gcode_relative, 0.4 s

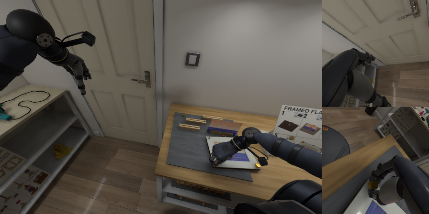R 313 -389 46, 0 0 -100, 11 99 0, 13, tips 15 33 124, 24 60 125, 6 62 125, -10 40 61, -21 39 55. L 609 142 441, 0 0 -100, -100 0 0, 96, tips 15 12 123, 21 -106 124, 4 -106 125, -13 -107 122, -28 -104 102. Base. Camera 130 -24 685, 72 -21 -66, -28 -96 0

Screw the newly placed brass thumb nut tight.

T1 G91 G1 X0.3 Y0.3 Z-0.1 A0.1 B-0.1 C-42.0 S0.0
T1 M100 (ring) 0.1 0.1 -1.9
T1 M100 (little) -0.8 1.0 -2.8
